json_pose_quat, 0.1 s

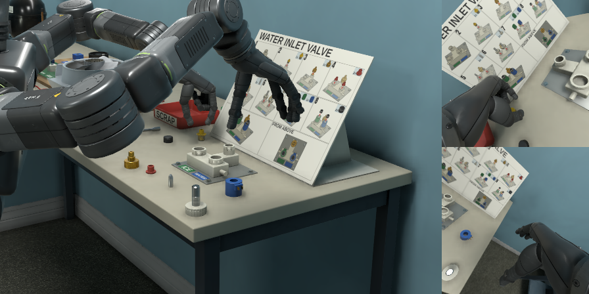R 533 -204 202, 0 0 -100, 92 38 0, 96, tips 15 -12 123, 21 106 124, 4 106 125, -13 107 122, -28 104 102. L 483 257 69, 0 0 -100, -100 0 0, 15, tips 15 -26 124, 15 -68 126, 6 -44 75, -10 -40 66, -21 -39 59. Camera 261 -1452 564, 15 94 -31, 99 -16 1
{"right": {"position": [0.533, -0.204, 0.202], "rotation": [0.000, -0.556, -0.831, -0.001], "gripper": 0.096, "thumb": [0.015, -0.012, 0.123], "index": [0.021, 0.106, 0.124], "middle": [0.004, 0.106, 0.125], "ring": [-0.013, 0.107, 0.122], "little": [-0.028, 0.104, 0.102]}, "left": {"position": [0.483, 0.257, 0.069], "rotation": [0.002, 0.707, -0.707, -0.001], "gripper": 0.015, "thumb": [0.015, -0.026, 0.124], "index": [0.015, -0.068, 0.126], "middle": [0.006, -0.044, 0.075], "ring": [-0.010, -0.040, 0.066], "little": [-0.021, -0.039, 0.059]}}

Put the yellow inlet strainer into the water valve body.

{"left": {"position": [0.489, 0.287, 0.074], "rotation": [0.000, 0.706, -0.709, -0.002], "thumb": [0.015, -0.026, 0.125]}}
